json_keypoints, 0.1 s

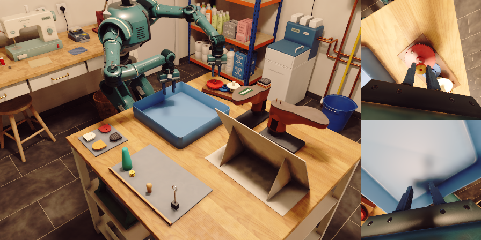R 369 -267 109, 0 0 -100, -79 -61 0, 41. L 574 -2 114, 0 0 -100, 92 38 0, 25. Base. Camera 866 -1619 985, -24 76 -60, 95 30 0
{"right": {"points": [368.5, -267.2, 229.3, 393.1, -248.8, 109.4, 345.0, -286.1, 109.3]}, "left": {"points": [573.7, -2.4, 233.7, 595.0, 6.3, 113.8, 553.4, -11.0, 113.6]}, "base": [0.0, 0.0, 0.000]}

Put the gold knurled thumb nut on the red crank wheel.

{"right": {"points": [368.5, -267.1, 229.5, 393.1, -248.7, 109.6, 345.0, -286.1, 109.5]}, "left": {"points": [574.0, -3.4, 230.7, 583.8, 0.5, 110.8, 565.3, -7.2, 110.7]}, "base": [-0.1, 0.1, 0.000]}
